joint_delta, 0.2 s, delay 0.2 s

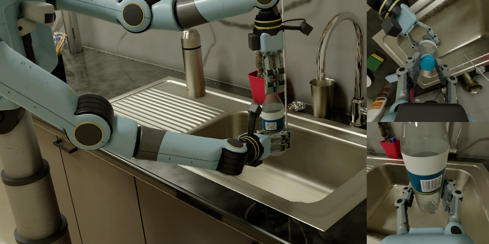R joints 37 -11 32 83 -46 73, 652 70 100, 53 82 -21, 84 -54 1, 49. L joints 67 -17 34 -7 -101 -153, 643 59 238, 1 0 -100, -21 98 0, 29. Torso joints 579. Camera 542 -1125 698, -10 91 -41, 99 5 -11

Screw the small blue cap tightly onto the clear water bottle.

R506502489508491497496 L498501506501497436488
